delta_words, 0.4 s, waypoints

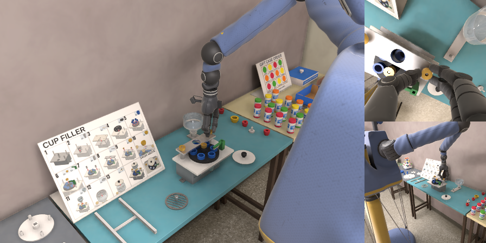R 108 789 1226, 0 100 1, 35 -1 94, 15, tips 0 -18 177, 15 18 178, -15 19 177. Base. Camera 961, -1 52 86, 100 1 0

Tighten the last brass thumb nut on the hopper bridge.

R left 1 down 1 away 1 cw 45 close 15t500512495i500491497m500492497 B500500500
